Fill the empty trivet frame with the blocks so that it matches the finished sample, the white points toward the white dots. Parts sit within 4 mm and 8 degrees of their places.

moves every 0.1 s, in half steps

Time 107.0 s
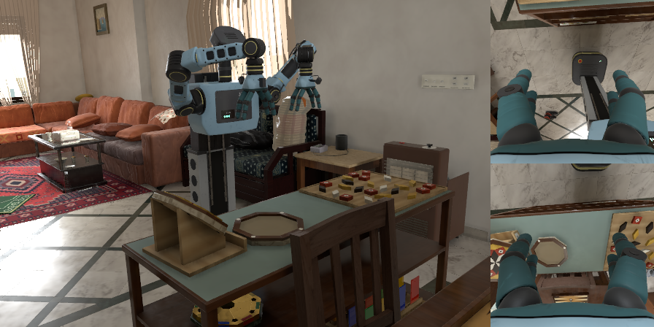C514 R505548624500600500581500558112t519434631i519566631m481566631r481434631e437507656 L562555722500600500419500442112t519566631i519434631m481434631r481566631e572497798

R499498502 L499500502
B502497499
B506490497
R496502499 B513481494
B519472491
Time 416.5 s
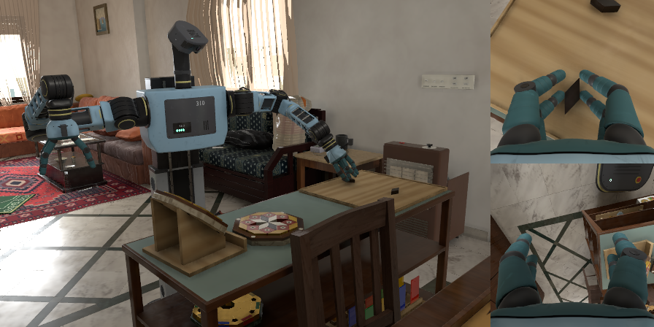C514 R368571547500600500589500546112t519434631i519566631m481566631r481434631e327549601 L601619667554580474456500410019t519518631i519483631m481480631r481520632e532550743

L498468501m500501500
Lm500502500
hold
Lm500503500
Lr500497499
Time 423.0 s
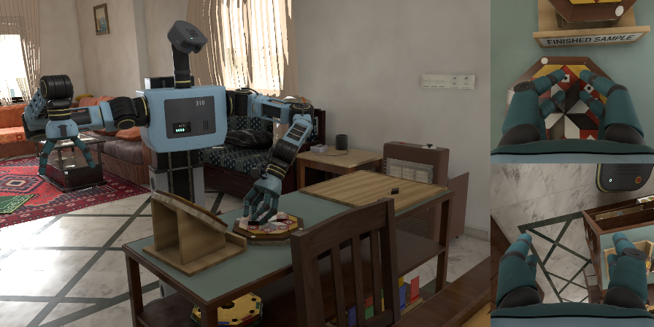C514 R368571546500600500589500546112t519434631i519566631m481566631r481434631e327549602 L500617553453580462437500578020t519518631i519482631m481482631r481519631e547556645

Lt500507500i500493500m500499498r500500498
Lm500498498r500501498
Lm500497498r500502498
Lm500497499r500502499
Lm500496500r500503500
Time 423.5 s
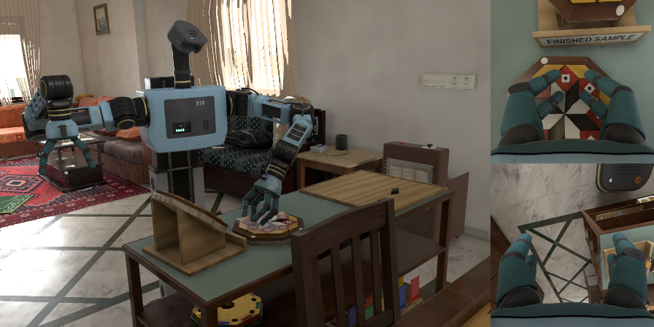C514 R368571546500600500589500546112t519434631i519566631m481566631r481434631e327549602 L500617552453580462437500578033t519525631i519475631m481479629r481521629e547556645

Lm500496501r500504501
hold
Lm500498501r500503501
Lm500499501r500502501
Lr500502501
L501488502
L501472502
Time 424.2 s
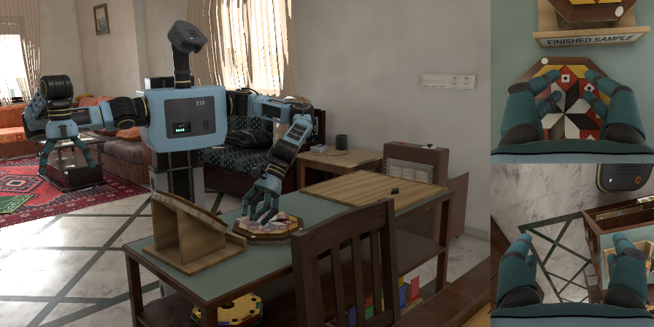C514 R368571546500600500589500546112t519434631i519566631m481566631r481434631e327549602 L500616552453580462437500578034t519525631i519475631m481475631r481525631e547556645

L505462506498492501500e511476508
L514464511500480500500e518468518
L527474520500466500500e525464530
L542482529500458500500
L555486536498456501500
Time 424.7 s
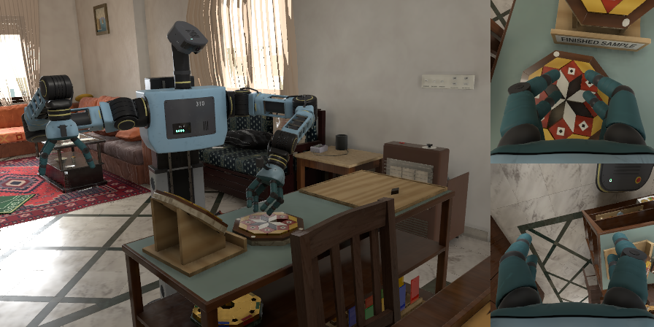C514 R368571546500600500589500546112t519434631i519566631m481566631r481434631e327549602 L505610555462580453422500563034t519525631i519475631m481475631r481525631e552549650

L564490541499456503500
L569494543501454502500
L572496545500454500500
L575496546500454500500
L579498549500454500500
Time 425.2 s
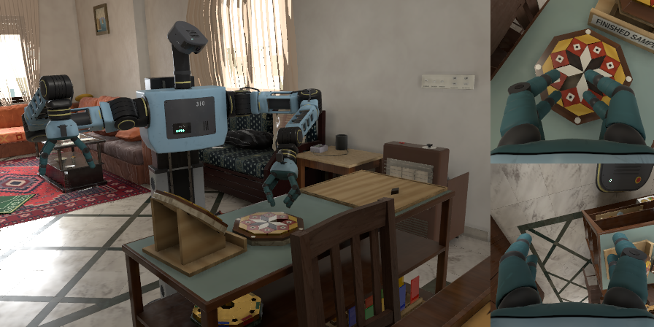C514 R368571546500600500589500546112t519434631i519566631m481566631r481434631e327549602 L521609564480579442405500532034t519525631i519475631m481475631r481525631e558545664

L581498550500454500500
L583498549502454499500
L584500551502454499500
L585500553502454499500e508496558
L585500553500454500500
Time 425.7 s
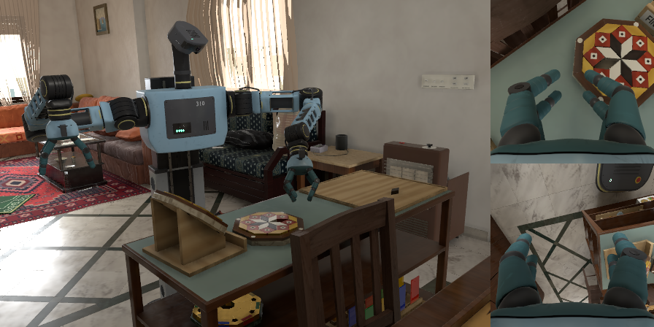C514 R368571546500600500589500546112t519434631i519566631m481566631r481434631e327549602 L540609575501580440400500498034t519525631i519475631m481475631r481525631e561545678

L587500552500454500500
L587500552500452500500
L587500554502452499500
L587500554502452499500
L589500553502454499500
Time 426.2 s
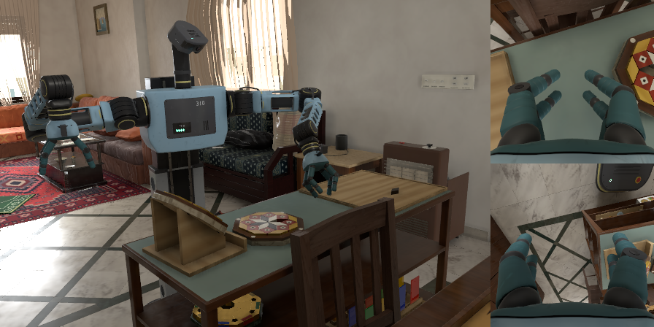C514 R368571546500600500589500546112t519434631i519566631m481566631r481434631e327549602 L560609586522580444407499463034t519525631i519475631m481475631r481525631e562546690

L587500554500454500500
L587498554500454500500
L587500554499452498500
L587500554501452497500
L587500554502454499500
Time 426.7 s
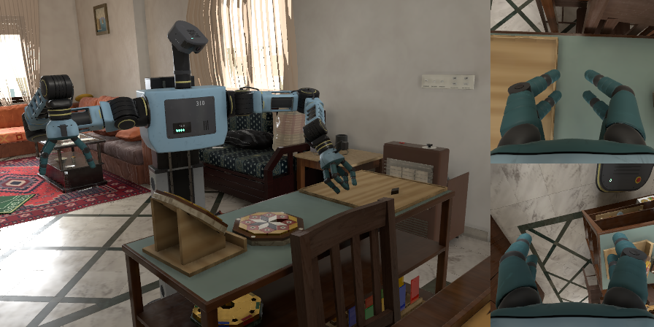C514 R368571547500600500589500546112t519434631i519566631m481566631r481434631e327549602 L578609597539580453424499436034t519525631i519475631m481475631r481525631e561546697

L586498554502454499500
L586498554500454500500
L584500555499452498500
L583500554499452498500e502494499
L582500552502454499500
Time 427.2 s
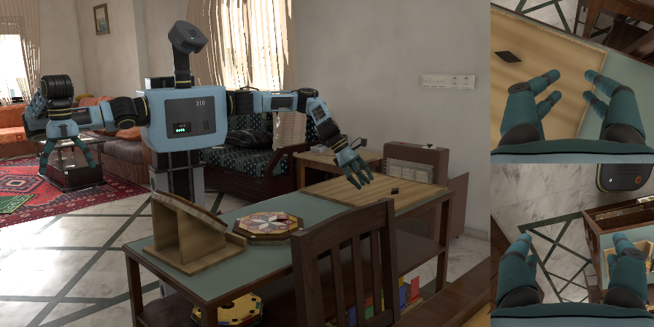C514 R368571547500600500589500546112t519434631i519566631m481566631r481434631e327549602 L599609610553580472454499411034t519525631i519475631m481475631r481525631e560546700

L582500552502454499500
L580500551502454499500
L578500552499452498500
L575502551499454498500
L574504549502454499500
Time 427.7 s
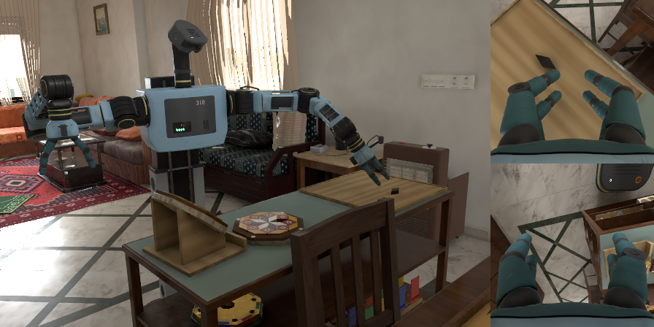C514 R368571546500600500589500546112t519434631i519566631m481566631r481434631e327548602 L617610622560580492487499401034t519525631i519475631m481475631r481525631e561546697

L572504548502454499500
L568506545502452499500
L565508544499454498500e505500455
L559512541499454498500
L550514536499456498500
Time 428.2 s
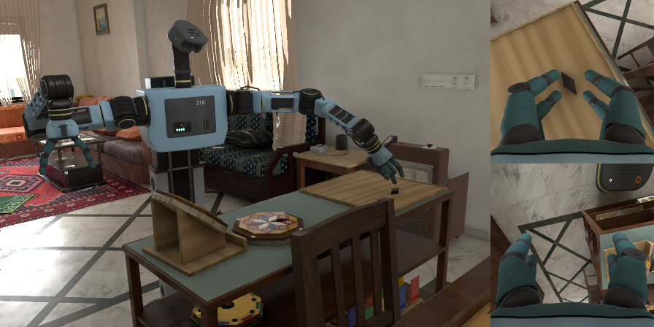C514 R368571547500600500589500546112t519434631i519566631m481566631r481434631e327548602 L632612632558580513523500403034t519525631i519475631m481475631r481525631e562547689

L537520527501464497500
L522526518502474499500
L509524509502484499500
hold
L498504501499498498500
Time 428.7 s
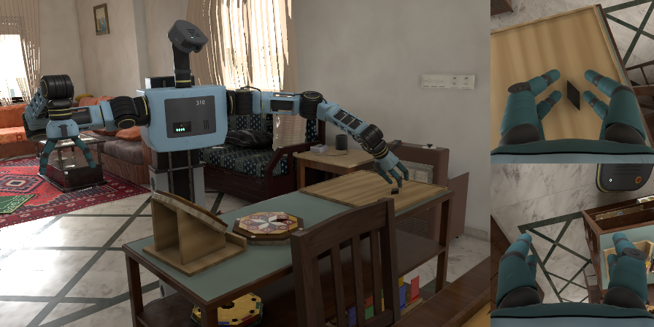C514 R368571546500600500589500546112t519434631i519566631m481566631r481434631e326548602 L636616635556580523538501407034t519525631i519475631m481475631r481525631e562549681

hold
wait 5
L498498501
hold
hold
L500514500
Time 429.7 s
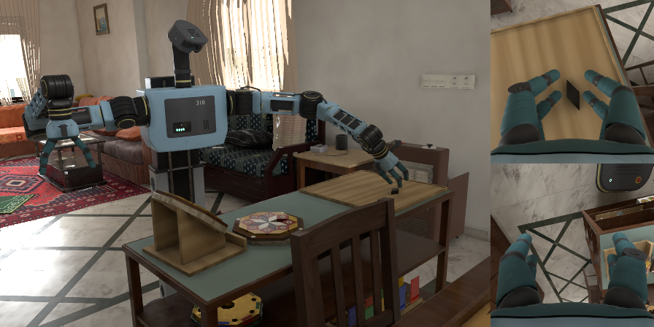C514 R368571547500600500589500546112t519434631i519566631m481566631r481434631e327548602 L636616634556580523538500407034t519525631i519475631m481475631r481525631e562549681

L502528499501498502500
L502534499
L500528500
L498516501
hold
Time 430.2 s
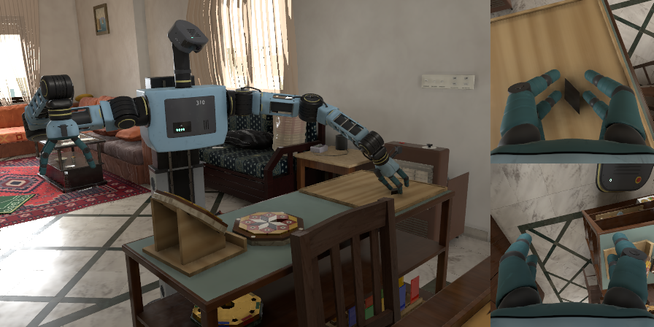C514 R368571546500600500589500546112t519434631i519566631m481566631r481434631e327548602 L636622634555580524539501408034t519525631i519475631m481475631r481525631e561551678

hold
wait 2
L499498503497500499500t500495500i500505500m500504500r500495500
hold
Lt500495500m500505500r500495500
Lt500497500i500504500m500504500r500496500
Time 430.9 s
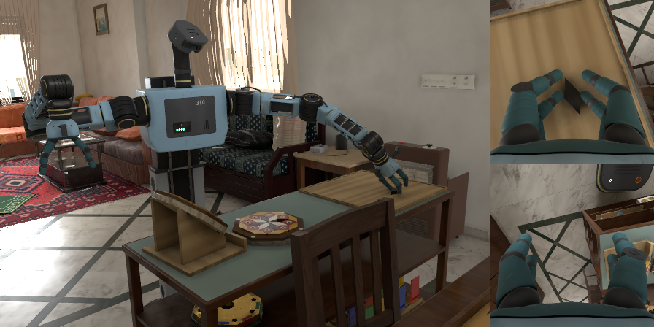C514 R368571547500600500589500546112t519434631i519566631m481566631r481434631e326548602 L636622634556580523539500408025t519520631i519479631m481479631r481521631e561551678

Lt500492497i500512496m500512496r500488496
L498496501t500499500i500502500m500502500r500498500
L498490501t500492498i500512496m500513496r500486495
L498482501t500488495i500519491m500523490r500476489
L499468503t500503501i500496501m500501500r500499500
